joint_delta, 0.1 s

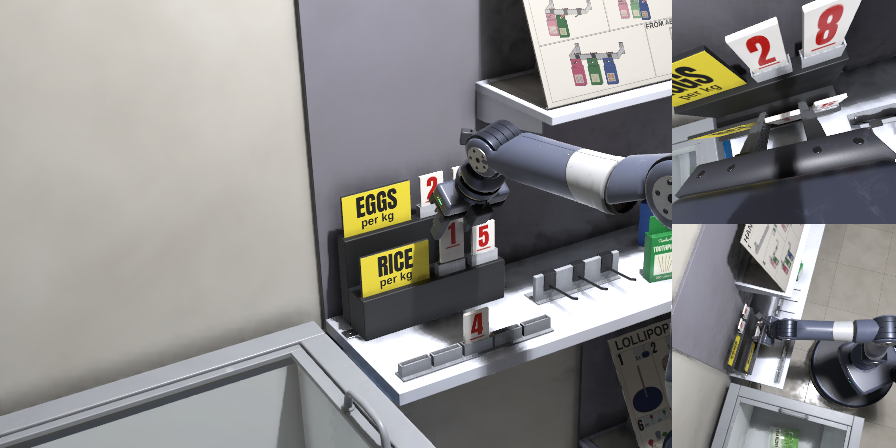R joints 26 15 77 -9 53 16, 525 -259 161, 46 -37 -80, -62 -78 0, 43. Torso joints 327. Base. Camera -35 1196 914, 42 -80 -43, -90 -44 -7

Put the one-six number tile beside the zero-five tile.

R503512488502495496491 B500500500
